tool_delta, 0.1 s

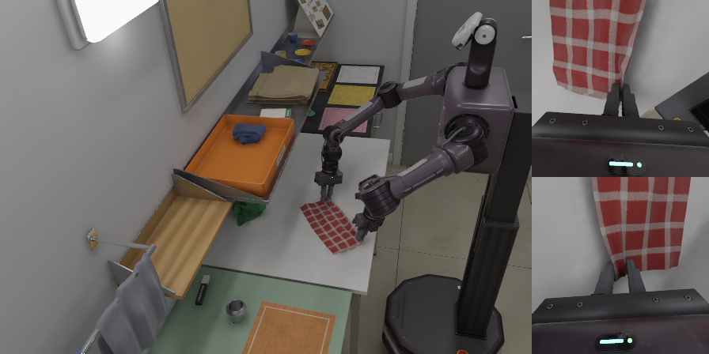R 150 1302 1575, -15 96 -25, -91 -24 -35, 19. L 257 1303 1326, -29 96 6, 87 24 43, 4. Base. Camera 1324, -5 59 80, 100 8 0

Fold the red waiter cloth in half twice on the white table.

R501495497500501500513 L500505497500500500525 B500500500
